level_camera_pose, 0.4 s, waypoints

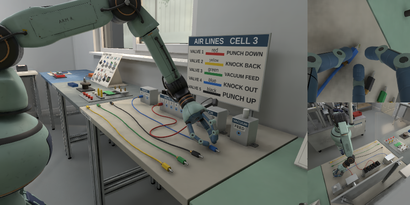R 197 313 636, 42 62 -67, -56 -40 -72, 22, tips 0 -19 146, 16 9 146, -16 9 147. Base. Camera 349, 0 28 96, 100 0 0
R549578409542562433444460428022t500500500i500500500m500500500 B500500500

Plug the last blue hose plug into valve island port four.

R550581408542562434444460427022t500499500m499500500
